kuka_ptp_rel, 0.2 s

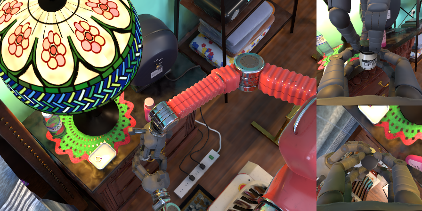R joints 87 -7 -77 77 70 -85 126, 517 201 94, 11 25 -96, 71 -70 -10, 18, tips 19 -16 145, 18 18 145, -18 17 145, -18 -14 145. L joints -3 -2 17 127 -117 54 -160, 517 210 59, 86 -49 -13, -50 -82 -27, 29, tips 19 20 145, 18 -25 147, -18 -29 147, -18 23 145. Torso joints 277. Camera 141 517 1589, 28 -28 -92, -74 -68 -2

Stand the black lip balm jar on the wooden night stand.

R: GRIP(14.6)
R: SET_thumb({thumb_x 0.8, thumb_y -22.1, thumb_z 10.6})
R: SET_index({index_x -1.5, index_y 30.0, index_z 16.1})
R: SET_middle({middle_x -1.5, middle_y 30.1, middle_z 16.6})
R: SET_ring({ring_x -1.5, ring_y -27.2, ring_z 14.2})
L: GRIP(14.6)
L: SET_index({index_x -0.5, index_y 0.8, index_z -0.9})
